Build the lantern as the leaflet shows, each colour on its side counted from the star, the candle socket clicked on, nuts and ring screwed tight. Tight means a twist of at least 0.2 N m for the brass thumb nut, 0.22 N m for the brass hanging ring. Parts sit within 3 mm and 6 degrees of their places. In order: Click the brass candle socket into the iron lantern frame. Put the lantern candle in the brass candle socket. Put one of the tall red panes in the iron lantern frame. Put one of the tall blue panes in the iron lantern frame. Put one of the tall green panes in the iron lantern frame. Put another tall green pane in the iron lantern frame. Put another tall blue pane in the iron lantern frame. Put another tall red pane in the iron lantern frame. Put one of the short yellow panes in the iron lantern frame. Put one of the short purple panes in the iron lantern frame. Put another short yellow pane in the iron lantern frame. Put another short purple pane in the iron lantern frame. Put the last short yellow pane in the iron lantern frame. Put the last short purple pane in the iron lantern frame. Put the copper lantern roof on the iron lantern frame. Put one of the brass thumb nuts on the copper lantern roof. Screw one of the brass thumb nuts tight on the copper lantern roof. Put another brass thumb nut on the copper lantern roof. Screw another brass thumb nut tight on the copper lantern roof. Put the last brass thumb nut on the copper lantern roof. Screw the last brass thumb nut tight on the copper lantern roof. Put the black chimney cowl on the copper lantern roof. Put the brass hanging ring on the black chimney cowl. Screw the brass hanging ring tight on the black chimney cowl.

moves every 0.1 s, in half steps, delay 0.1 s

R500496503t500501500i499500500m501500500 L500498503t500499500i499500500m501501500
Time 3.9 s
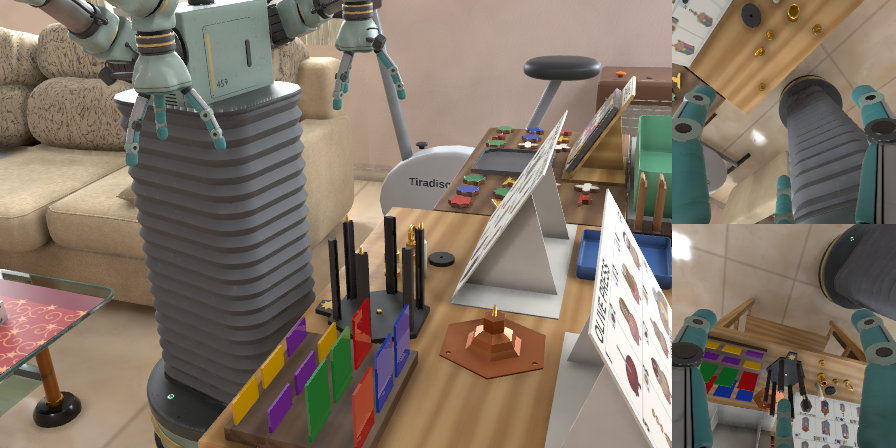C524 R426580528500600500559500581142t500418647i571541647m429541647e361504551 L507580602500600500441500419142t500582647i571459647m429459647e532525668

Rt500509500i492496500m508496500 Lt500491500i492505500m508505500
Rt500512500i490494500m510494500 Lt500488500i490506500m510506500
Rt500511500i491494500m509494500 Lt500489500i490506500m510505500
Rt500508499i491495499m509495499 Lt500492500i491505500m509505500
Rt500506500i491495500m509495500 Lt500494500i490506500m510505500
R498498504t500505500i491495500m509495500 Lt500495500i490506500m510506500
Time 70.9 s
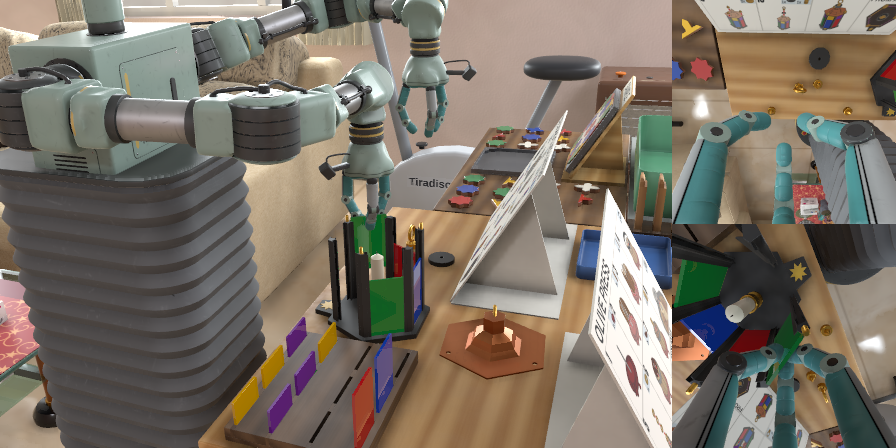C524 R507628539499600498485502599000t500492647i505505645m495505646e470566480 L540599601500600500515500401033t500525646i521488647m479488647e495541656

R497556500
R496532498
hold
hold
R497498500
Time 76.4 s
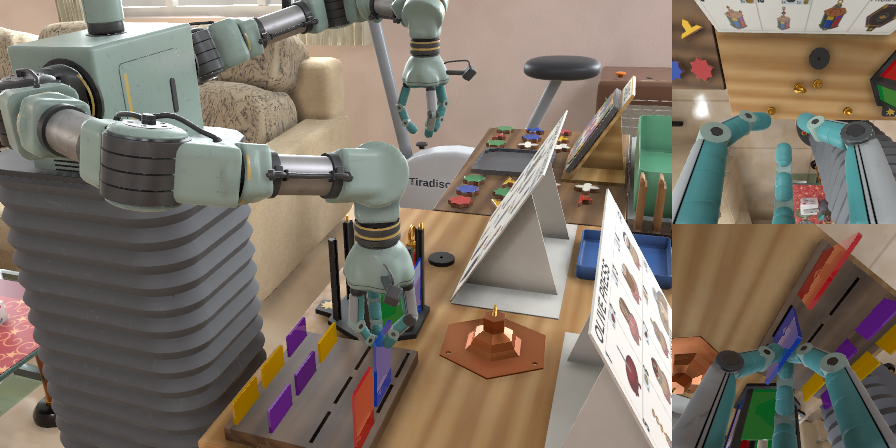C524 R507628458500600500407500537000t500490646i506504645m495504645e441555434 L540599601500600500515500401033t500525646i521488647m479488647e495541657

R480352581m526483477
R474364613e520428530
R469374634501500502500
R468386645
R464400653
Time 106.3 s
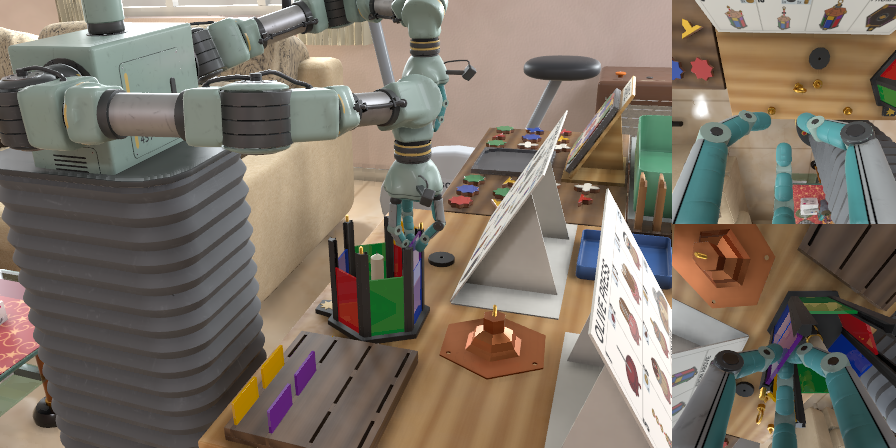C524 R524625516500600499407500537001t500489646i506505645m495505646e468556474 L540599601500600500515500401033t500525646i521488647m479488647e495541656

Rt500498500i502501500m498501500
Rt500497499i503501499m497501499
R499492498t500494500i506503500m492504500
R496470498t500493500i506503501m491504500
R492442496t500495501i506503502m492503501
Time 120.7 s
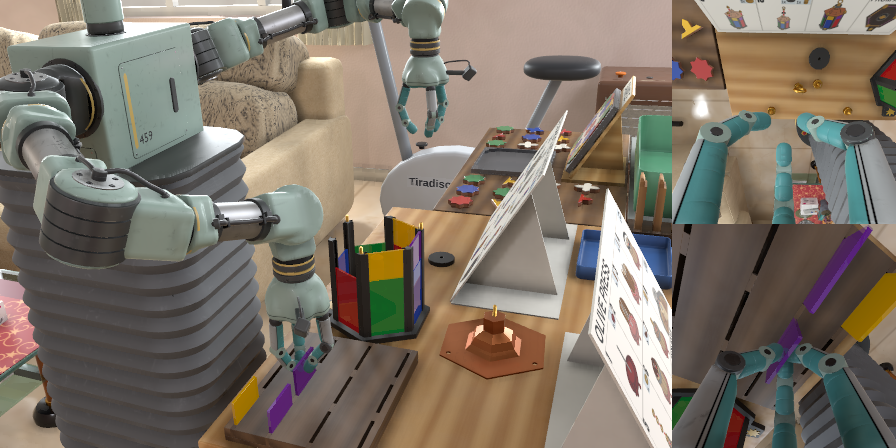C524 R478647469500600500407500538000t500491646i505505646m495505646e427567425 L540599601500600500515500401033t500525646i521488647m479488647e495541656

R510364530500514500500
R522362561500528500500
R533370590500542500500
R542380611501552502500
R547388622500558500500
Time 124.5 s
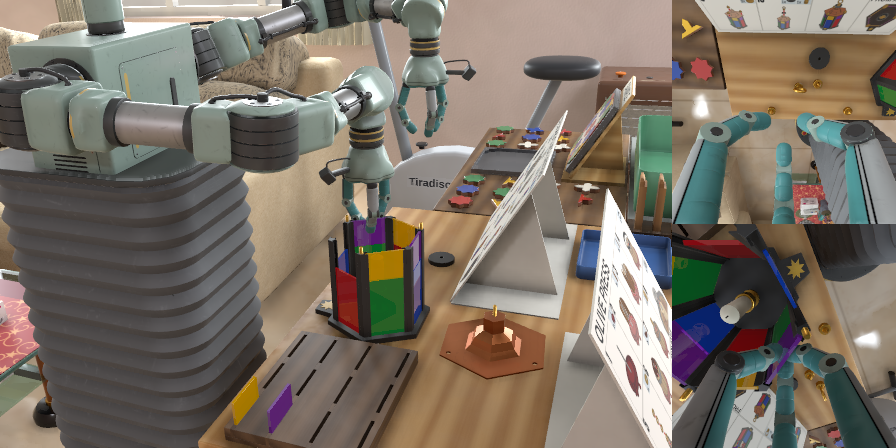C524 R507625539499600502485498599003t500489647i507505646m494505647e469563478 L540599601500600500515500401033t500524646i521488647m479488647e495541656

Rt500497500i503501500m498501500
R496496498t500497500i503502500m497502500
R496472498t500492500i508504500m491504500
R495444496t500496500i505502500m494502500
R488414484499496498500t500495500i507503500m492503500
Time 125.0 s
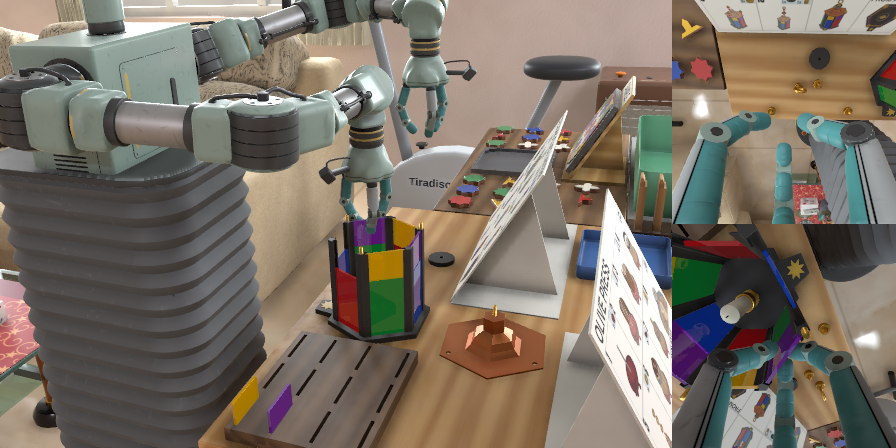C524 R507622539499600502485498599017t500482647i513508646m487508646e469562478 L540599601500600500515500401033t500525646i521488647m479488647e495541656

R476400463499488498500t500498500
R456422426500476500500
R436460389500464500500
R421500365500456500500
R415522354500452500500
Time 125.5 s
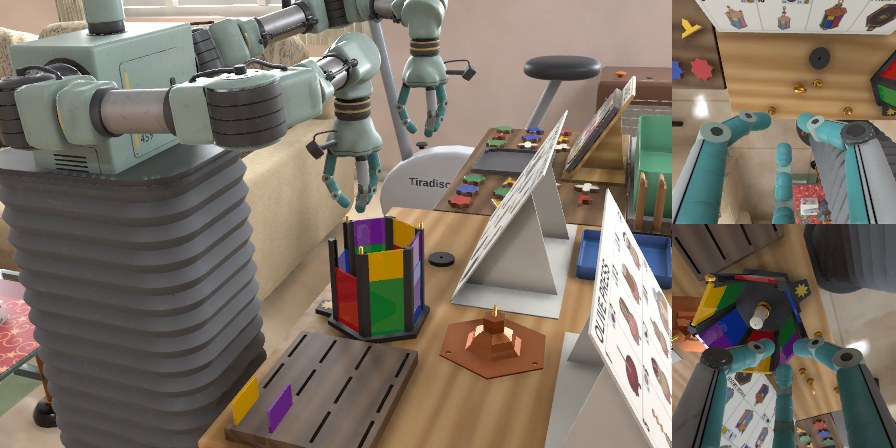C524 R498610524500600501469499595024t500480647i517510646m483510646e463552462 L540599601500600500515500401033t500524646i521488647m479488647e495541656

R412534353500450500500
R412544356498450501500
R414552360498450501500
R415558361498452501500
R417564363500452500500
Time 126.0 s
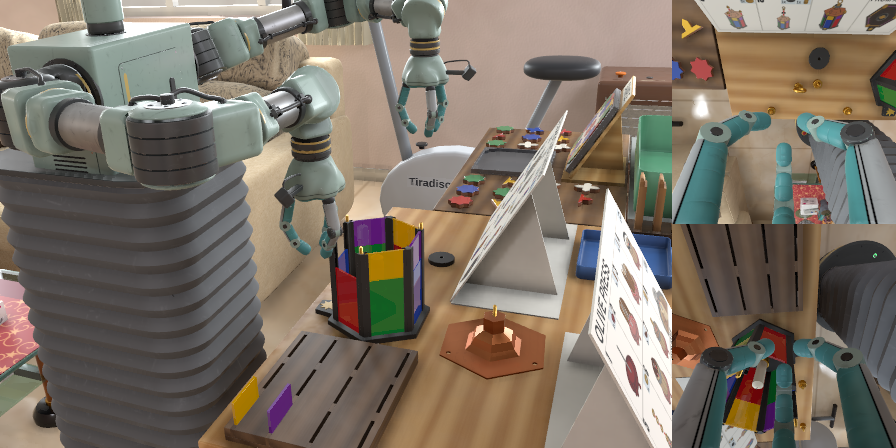C524 R480620493500600501436500577024t500480647i517510646m483510646e444555436 L540599601500600500515500401033t500525646i521488647m479488647e495541656

R417566363500452500500
R417566363500450500500
R417564363498450501500
R419562369498452501500
R424560377498456501500
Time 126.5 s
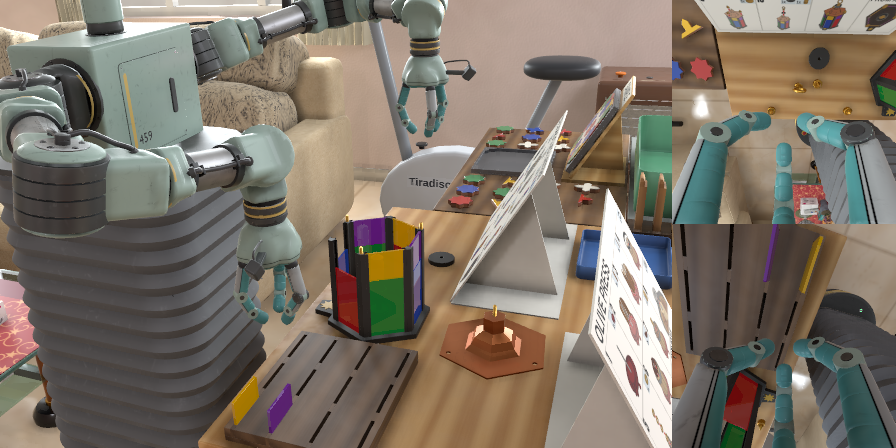C524 R465634466500600501414500552024t500480647i517510646m483510646e417559419 L540599601500600500515500401033t500525646i521488647m479488647e495541656

R438548399499464498500
R453536423499472498500
R471520454
hold
R492502493498496501500
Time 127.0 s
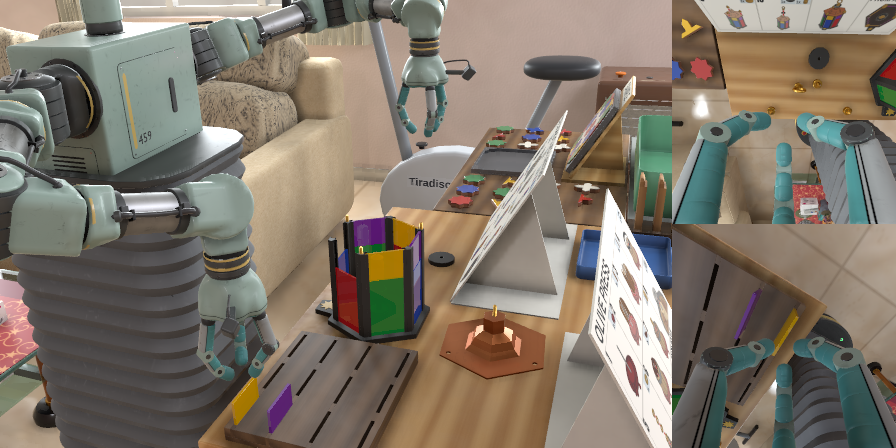C524 R457640454500600500408500538024t500480647i517510646m483510646e402561414 L540599601500600500515500401033t500525646i521488647m479488647e495541656

hold
hold
R498498501500500500500
R498506501
R497522502
R497538502
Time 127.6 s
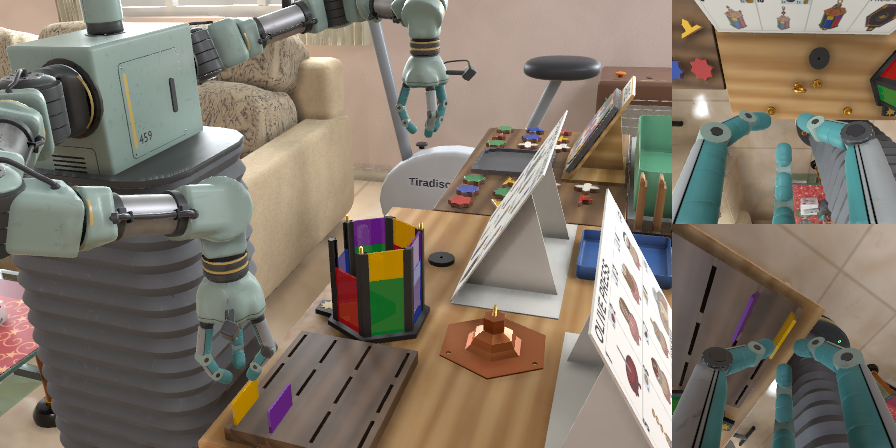C524 R457641454500600500407500537024t500480647i517510646m483510646e402562414 L540599601500600500515500401033t500525646i521488647m479488647e495541656

R495548504
R497548502500498500500t500505500i496497500m504498500
R497542502
R497530502t500505500m504497500
R498516501t500505500i496498500m504497500
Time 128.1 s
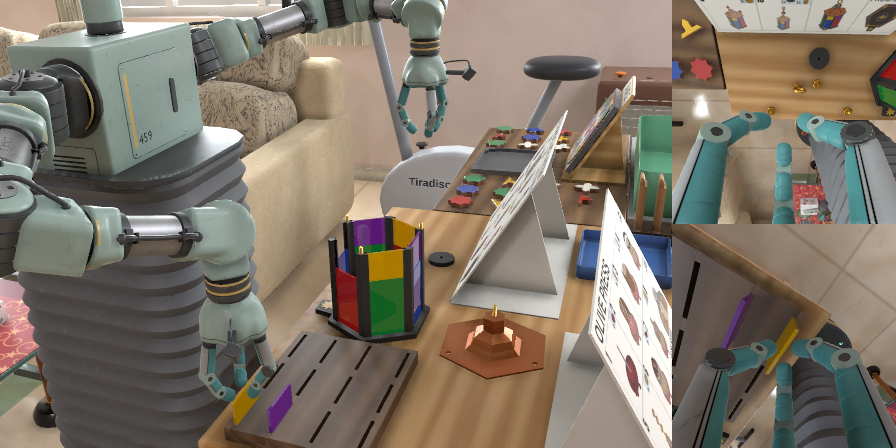C524 R457650454499600500407499537017t500484647i514508646m485509647e404567415 L540599601500600500515500401033t500525646i521488647m479488647e495541656

Rt500505500i496498500m504497500
Rt500505500i496498500m504498500
Rt500505500i496497500m505498500
Rt500500499i496497500m501500500
Rt500499499i495497499
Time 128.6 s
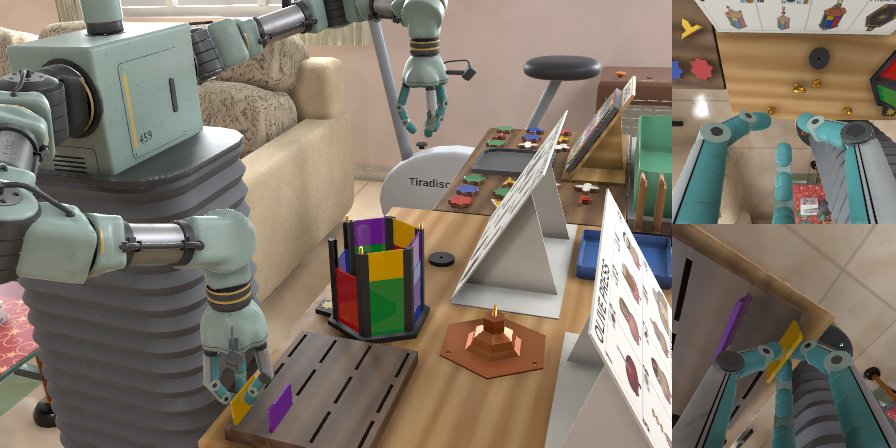C524 R457651454500600500407500537007t500489648i510506648m490507647e404567415 L540599601500600500515500401033t500525646i521488647m479488647e495541656

Ri494496499
R497494500t500507497i493495496m507495496
R498474501t500517492i484490488m518489488
R498444501t500524486i476485479m526484480
R503404510t500525484i474483476m526484478
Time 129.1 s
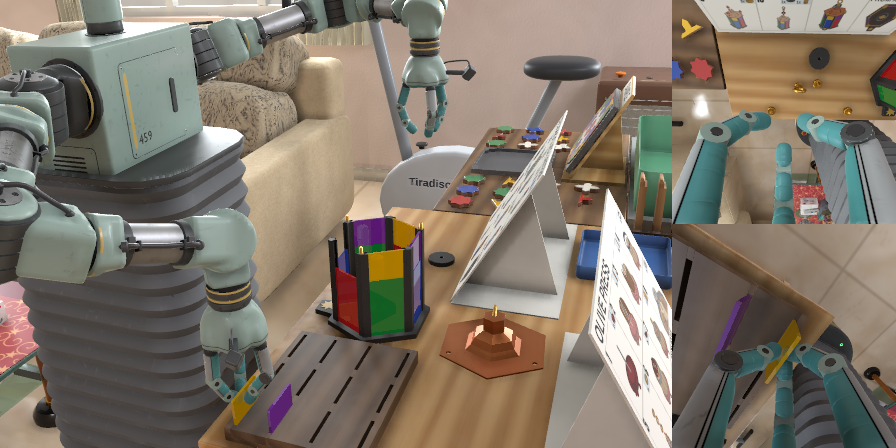C524 R457648454500600500407500537000t500490646i505505646m494505645e403566415 L540599601500600500515500401033t500525646i521488647m479488647e495541656

R509376523i475483477m525484479e512436499
R525374558t500523485e549436513
R541390594m525484478e590442528
R556410623
R565422639501500502500
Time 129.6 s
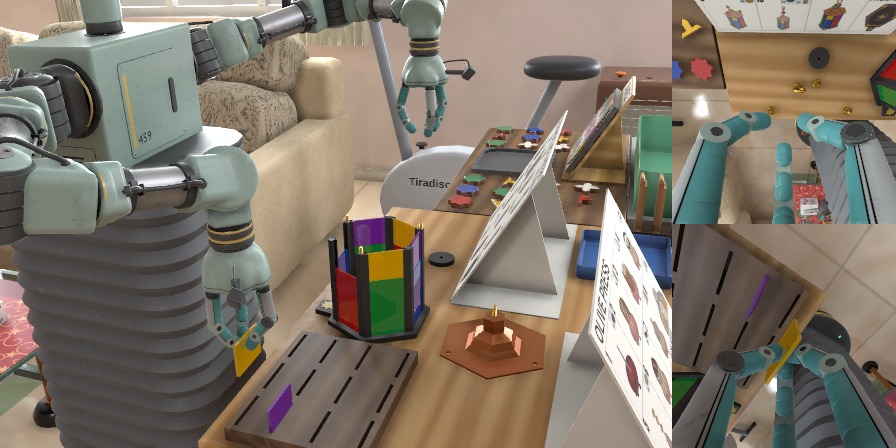C524 R461628464500600500407500537000t500491646i505504646m494504645e413554418 L539599601500600500515500401033t500525646i521488647m479488647e495541656

R567430645
R566434647
R566434647
R566436647502500499500i476482478
R567440649
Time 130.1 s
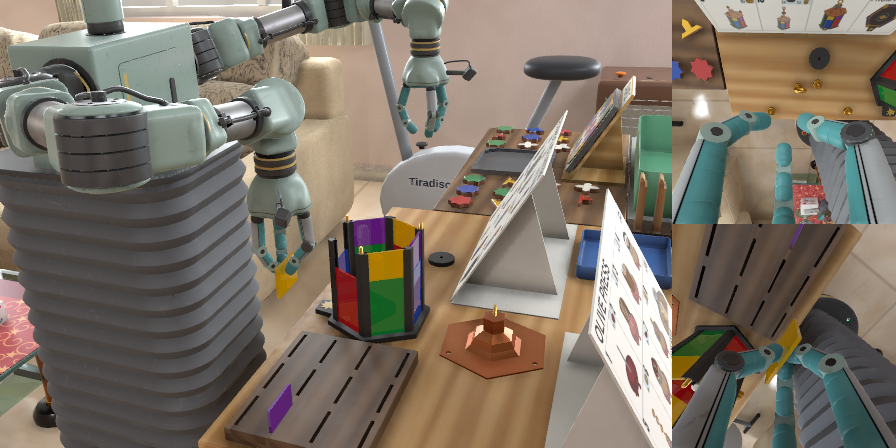C524 R475615492499600500407499537000t500491646i505504646m494504645e441548435 L540599601500600500515500401033t500525646i521488647m479488647e495541656

R567448649
R568460646
R563472637
R548488609503500500500
R532502574
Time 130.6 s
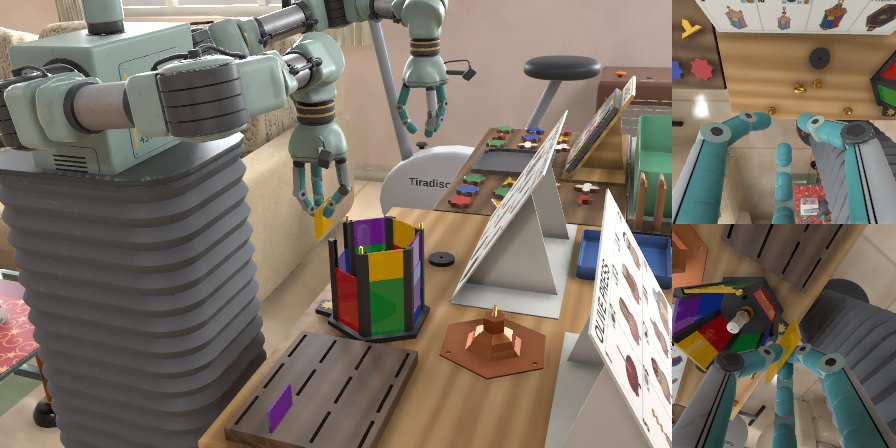C524 R490606523499600501407499537000t500490646i505504646m494504645e460544459 L540599601500600500515500401033t500525646i521488647m479488647e495541656

R516508538
hold
hold
hold
hold
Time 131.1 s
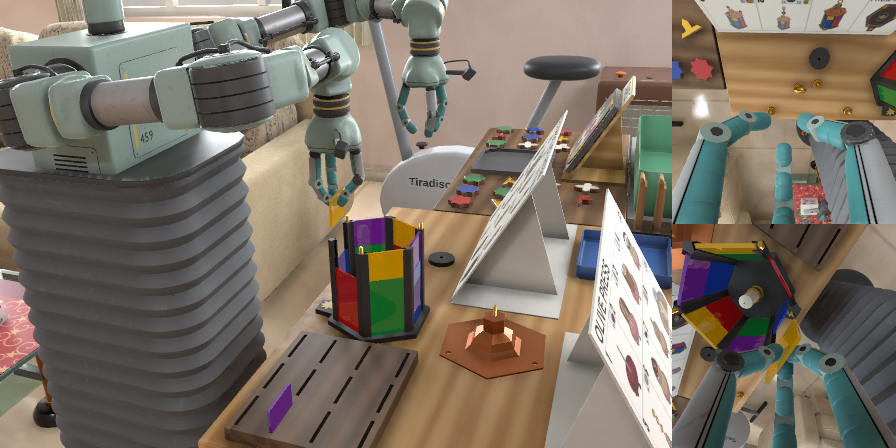C524 R493608528499600502407498537000t500490646i505504646m494504645e463545463 L540599601500600500515500401033t500525646i521488647m479488647e495541656

hold
R496510498498500497500i477482479
R496520498496500495500
R496530498
R496532498498500497500
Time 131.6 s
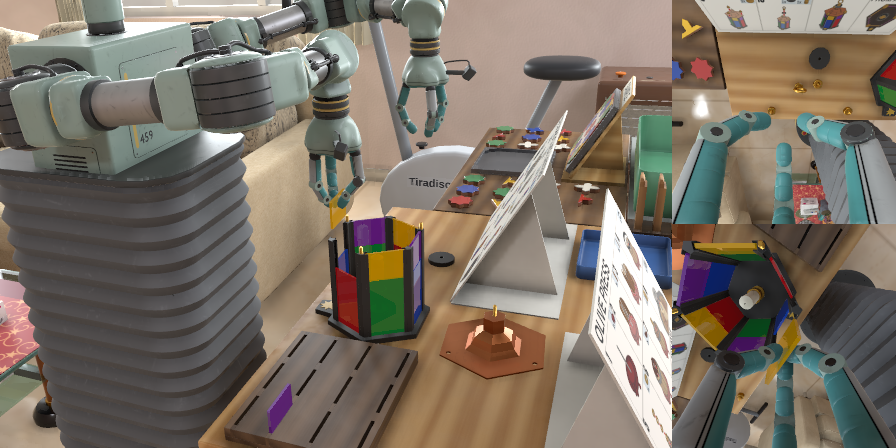C524 R492610528500600500407500537000t500490646i505504646m495504645e463546464 L540599601500600500515500401033t500525646i521488647m479488647e495541656

R498536497
R498540497
R497548500
R497554500
R497550500
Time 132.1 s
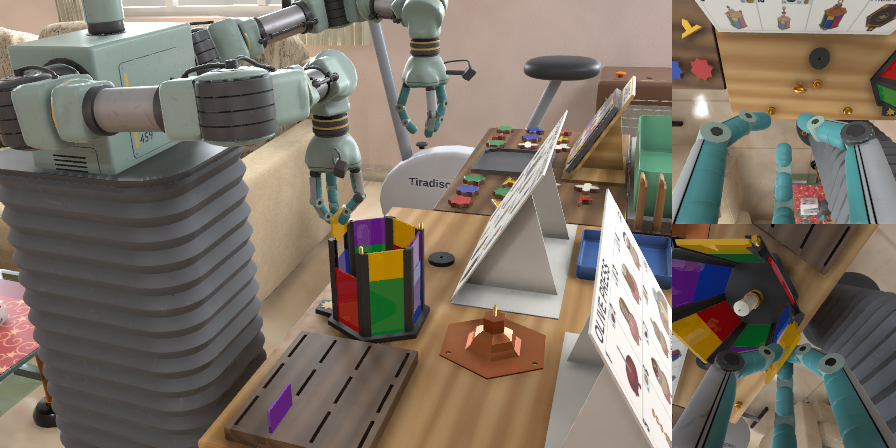C524 R493618528501600500407501537000t500490646i505504646m495504645e464552464 L540599601500600500515500401033t500524646i521488647m479488647e495541656

R497542500
R497524500i478481479
Rt499524484
hold
hold
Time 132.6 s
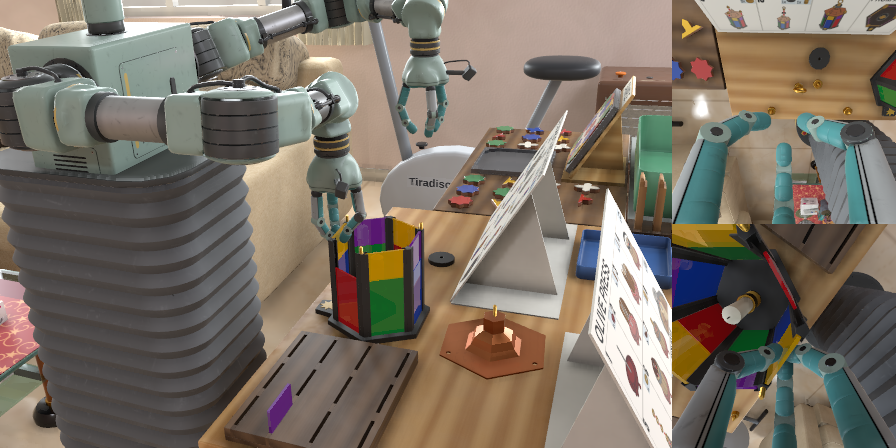C524 R493625528501600500407501537000t500490646i505504646m495504645e464556464 L540599601500600500515500401033t500525646i521488647m479488647e495541656

hold
R496500498t500513493i488490491m514491491
Rt500501500i499500500m501500500
Rt500498500i501501500m499501500
Rt500497500i502501500m498501500
Rt500497499i503501499m497501499
R499494498t500493500i508504500m494503500
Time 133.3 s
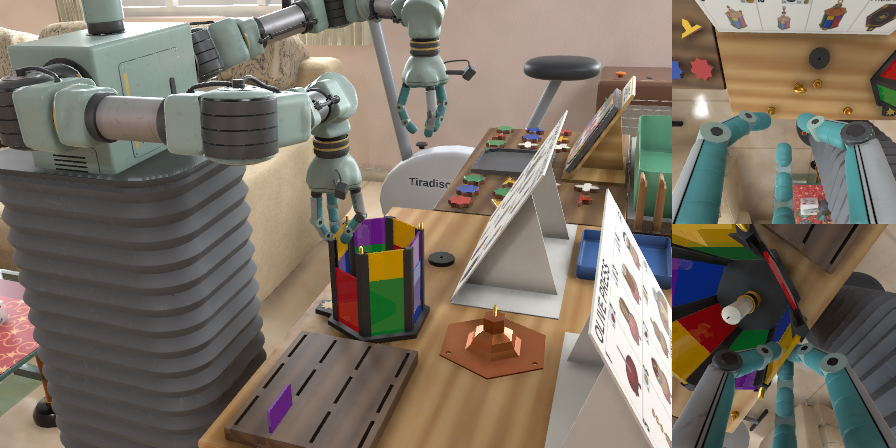C524 R492625528501600500407501537005t500487646i507506646m493506645e464556464 L540599601500600500515500401033t500525646i521488647m479488647e495541656

R499472498t500493500i508504500m493503501
R498444497t500496501i506502501
R494414485t500498500i505502500m495502501
R487402465m496501501
R474430425
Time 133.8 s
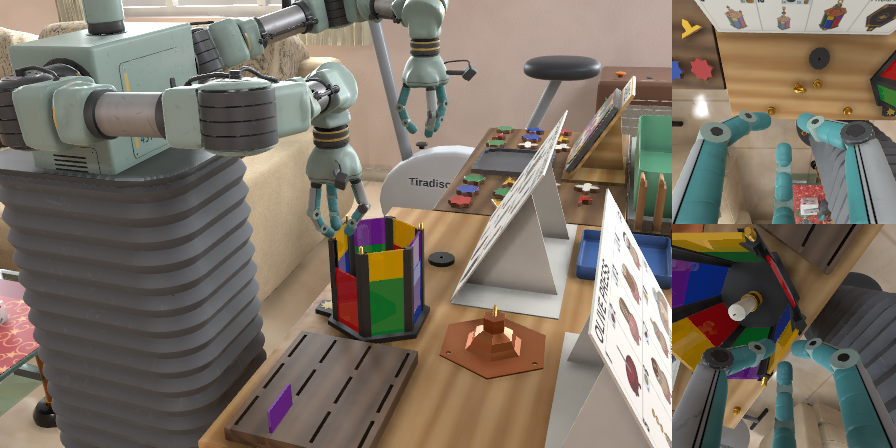C524 R492615526502600500407502537022t500480646i516510646m484510646e462549462 L540599601500600500515500401033t500524646i521488647m479488647e495541656

R464476387
R457520358i500500501
R455546347
R452558347500500503500
R453564348
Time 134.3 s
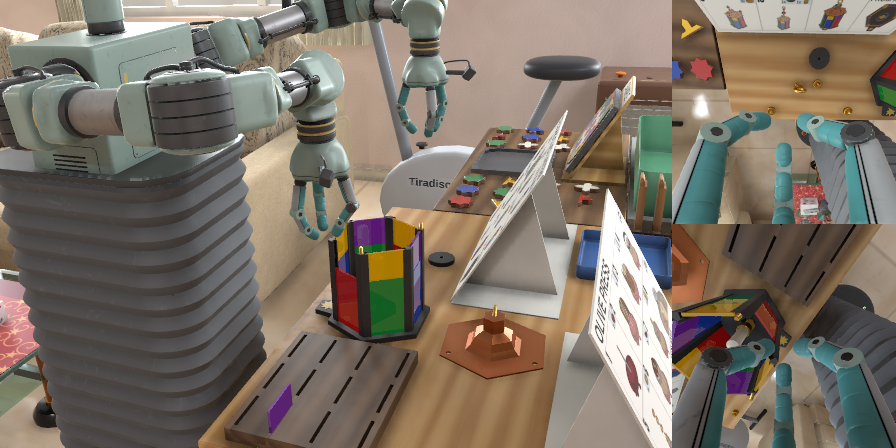C524 R485616500501600500407501537024t500480646i517510647m483510647e448549441 L540599601500600500515500401033t500525646i521488647m479488647e495541656

R453566351
R453566351500502500500
R454566350500502500500
R454566350
R458564355
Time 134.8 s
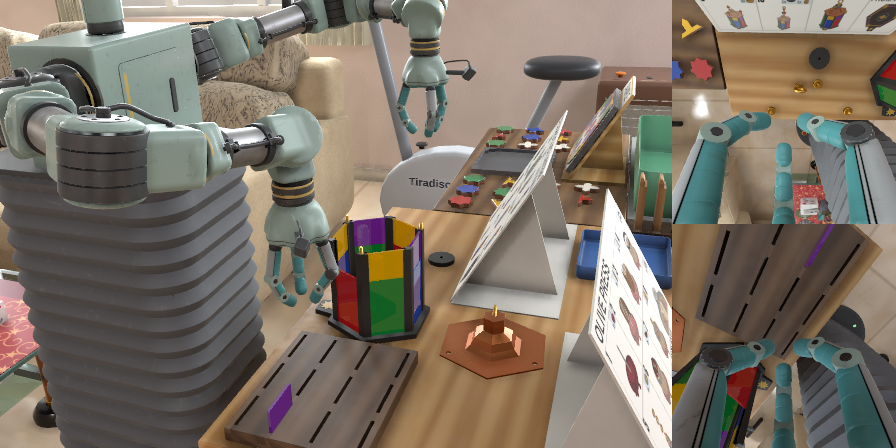C524 R477628474501600500407500537023t500480646i517510647m483510647e426556423 L540599601500600500515500401033t500524646i521488647m479488647e495541657

R458560365
R466548389
R473536416
R483520450
R491508477500500500500
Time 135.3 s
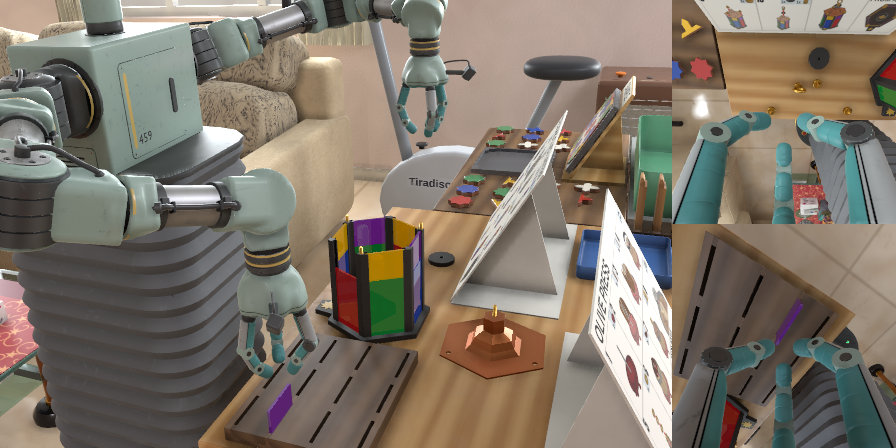C524 R470639450500600500407500538023t500480646i517510647m483510647e411560417 L540599601500600500515500401033t500525646i521488647m479488647e495541656

hold
hold
hold
hold
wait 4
R500514503
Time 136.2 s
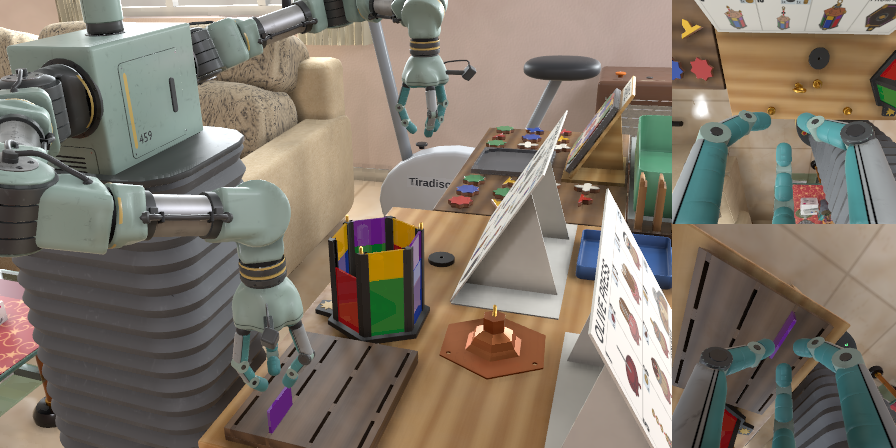C524 R470640449500600500407500538023t500480646i517510647m483510647e410560416 L540599601500600500515500401033t500525646i521488647m479488647e495541656

R498532504
R496548505
R495552504t500504500i496497500m504498500
R497546502i495497500
R496536501t500505500m505498500
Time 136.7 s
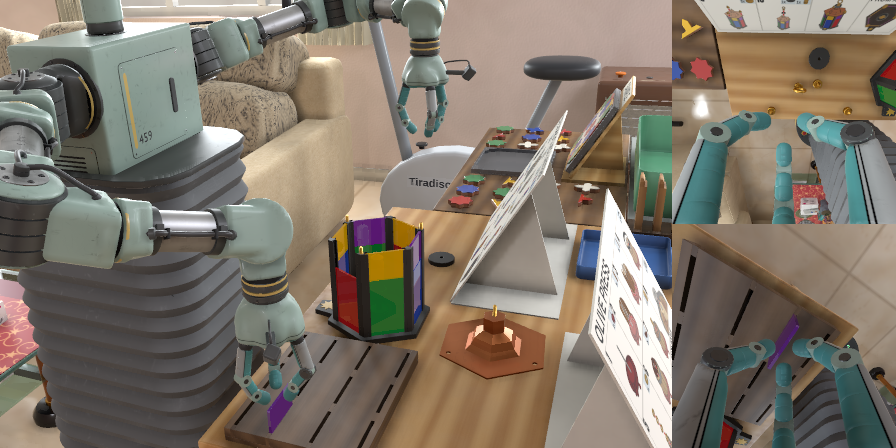C524 R470649449500600500407500538016t500483646i514508647m486508647e411565417 L540599601500600500515500401033t500525646i521488647m479488647e495541656

R497522500t500505500i495497500m505497500
R497510500t500504500i495497500m505497500
Rt500505500i495497500m505497500
R498500501t500505500i494497499m505497499
Rt500499500i499499499m505497499
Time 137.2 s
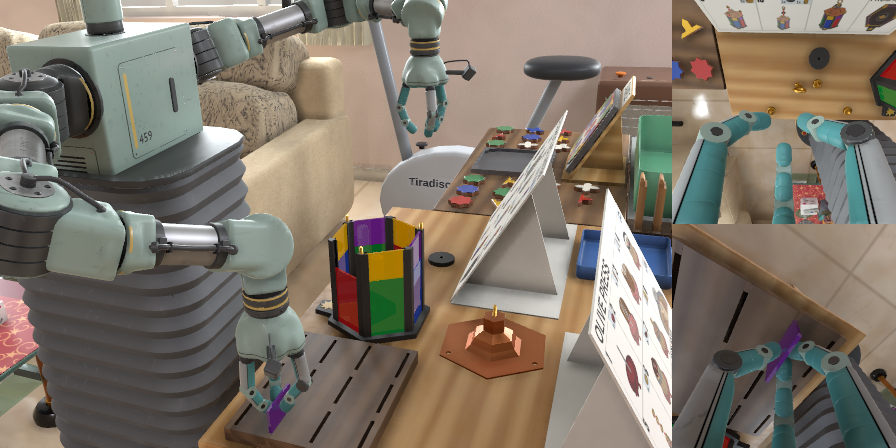C524 R470651449500600500407500538005t500489647i508506648m491506647e411567417 L540599601500600500515500401033t500525646i521488647m479488647e495541656

Rm505496499
Rt500510495i488492493m511493493
Rt500521489i477487484m520488484
R497484500t500527484i470483475m527484476
R498458501
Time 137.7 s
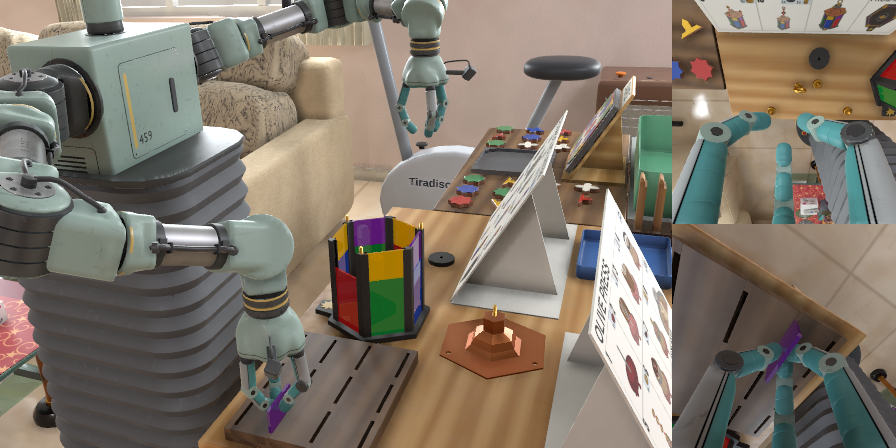C524 R470651449500600500407500538000t500490646i505504646m495504646e411567417 L540599601500600500515500401033t500525646i521488647m479488647e495541656

R499422506500498500500t500523485m526484476
R502386513500494500500e505432496
R513370538500480500500e526426508
R529374573500462503500e555424521
R542390608500446503500
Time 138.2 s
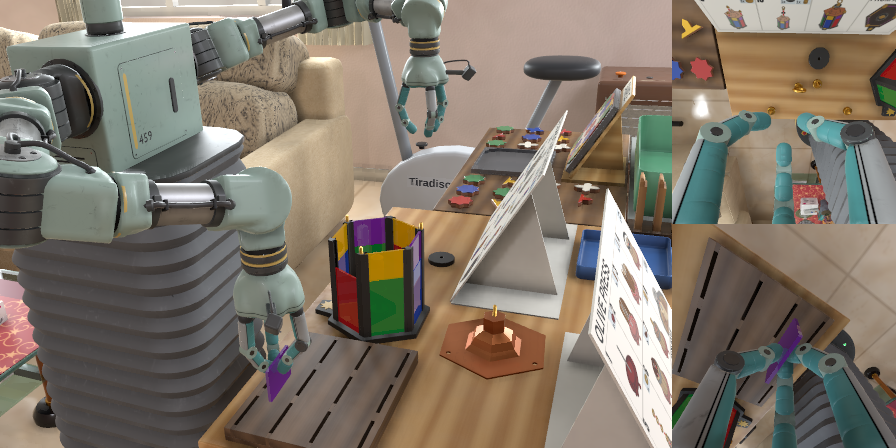C524 R472632454500600500404500529000t500490646i505504646m495504646e413555418 L539599601500600500515500401033t500525646i521488647m479488647e495541656

R551406631500436503500
R556414640501430502500
R557418645501428502500
R557420645501426502500
R555422646501426502500
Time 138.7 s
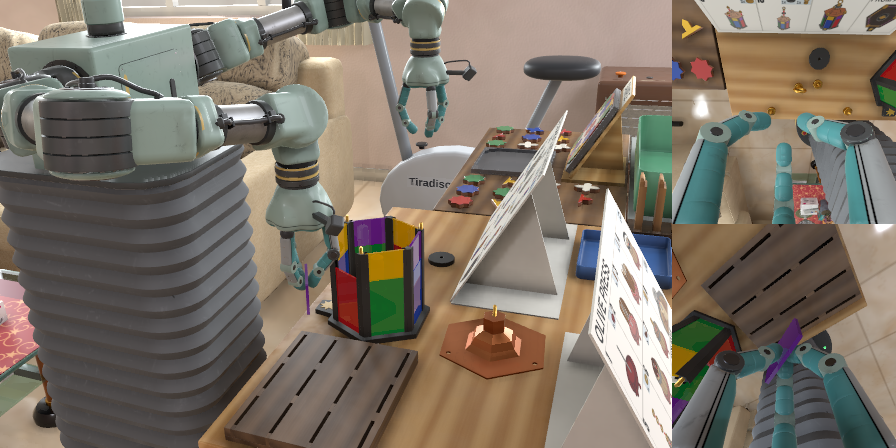C524 R484613484499600500402499478000t500490646i505504646m495504646e435544431 L540599601500600500515500401033t500525646i521488647m479488647e495541656

R554432644503428500500
R555450643503430500500
R547474624503440500500
R534498594502456499500
R519510556502474499500
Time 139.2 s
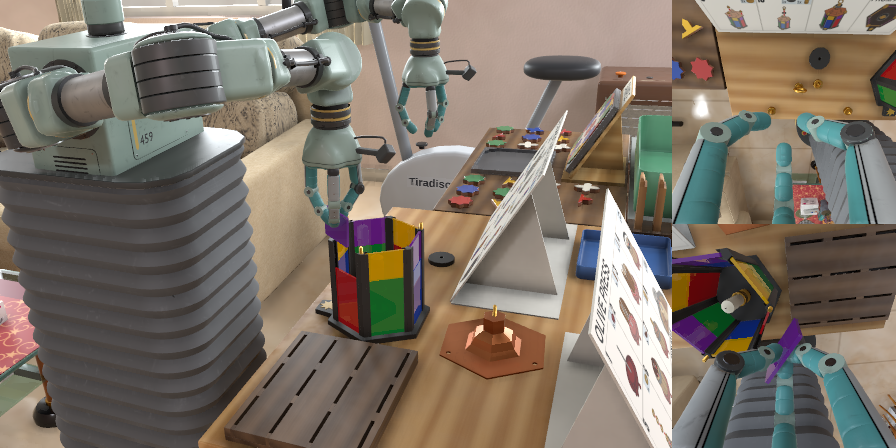C524 R494606507498600500419498442000t500490646i505504646m495504646e453537451 L540599601500600500515500401033t500525646i521488647m479488647e495541656

R509510526
hold
R498500501
hold
hold
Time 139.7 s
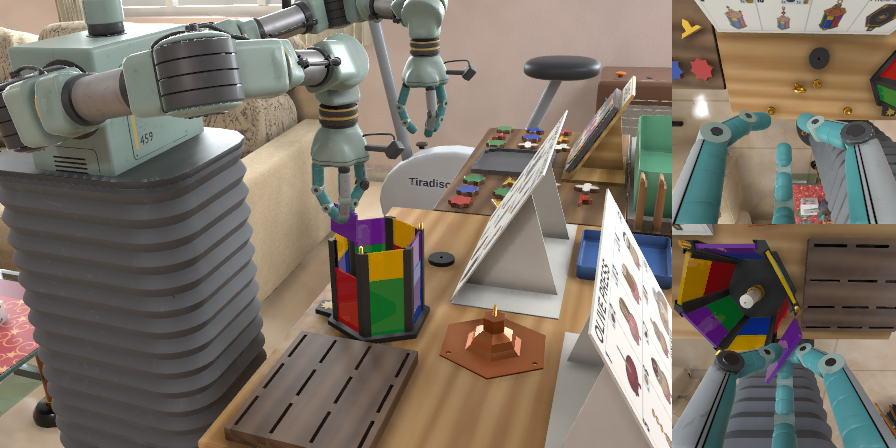C524 R495608511498600500422499438000t500490646i505504646m495504646e455538454 L540599601500600500515500401033t500525646i521488647m479488647e495541656

R497510500499498496500
R496520498500498493500
R496530498500498493500
R496532498
R496536498
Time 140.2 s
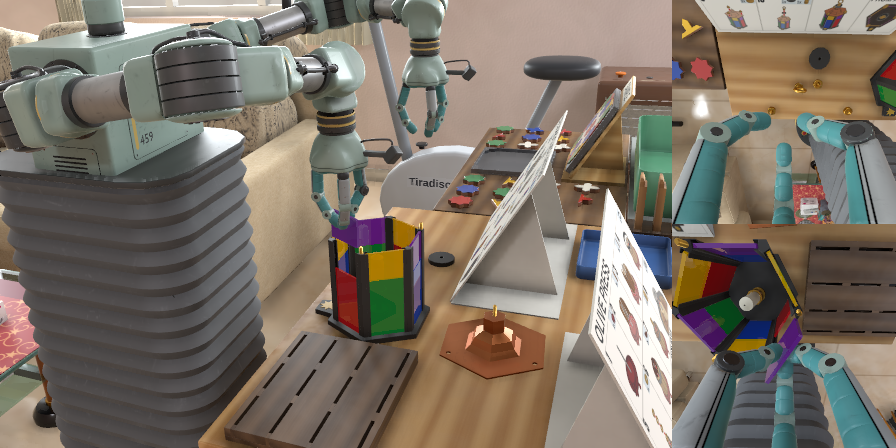C524 R495612511501600500422501437000t500490646i505504646m495504646e456540453 L540599601500600500515500401033t500525646i521488647m479488647e495541656

R497540500499500498500
R497548500
R497554500
R496552498
R497542500
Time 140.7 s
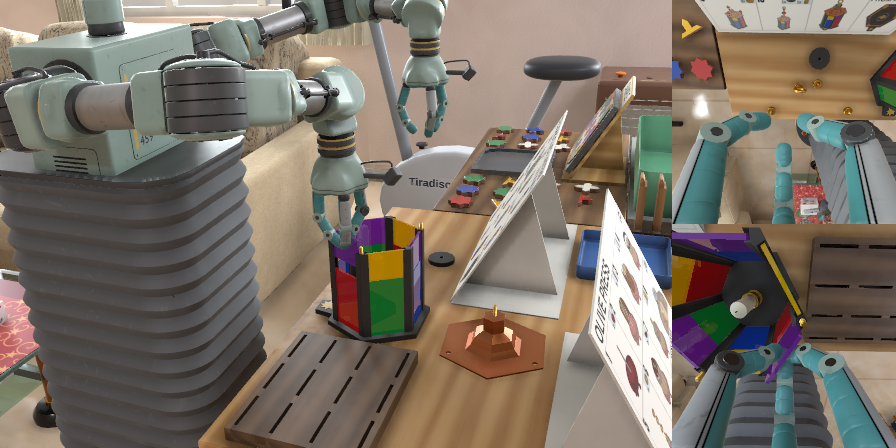C524 R495621510502600499422501437000t500490646i505504646m495504646e457547453 L540599601500600500515500401033t500525646i521488647m479488647e495541656

R497526500
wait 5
Rt500512494i485491490m514491490
R496500498t500500501i499500500m501500500
Rt500498500i501501500m499501500
Rt500498500i502501500m498501500
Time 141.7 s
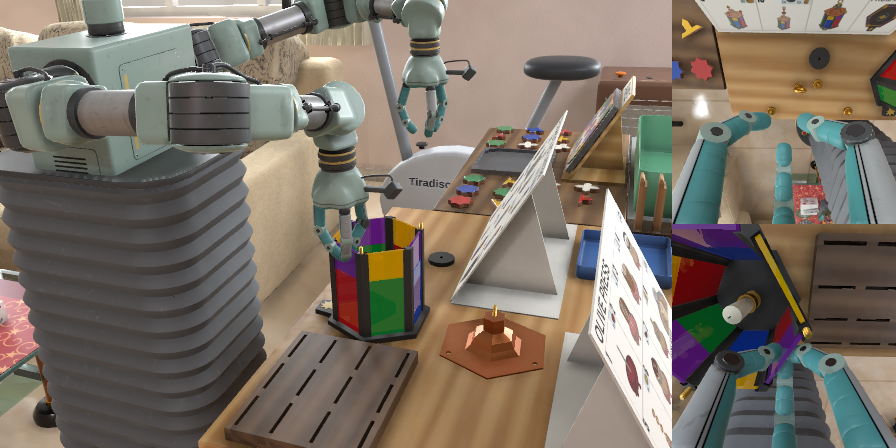C524 R495625511502600499422501437002t500489647i506505647m494505646e457549453 L540599601500600500515500401033t500525646i521488647m479488647e495541656

R497500500t500497499i503501499m497501499
R497494500t500492500i508504500m492504500
R497468500t500491499i508503500m492504500
R501438494t500496500i505502501m495502501
R518418467500500500500t500492500i509505500m490504500
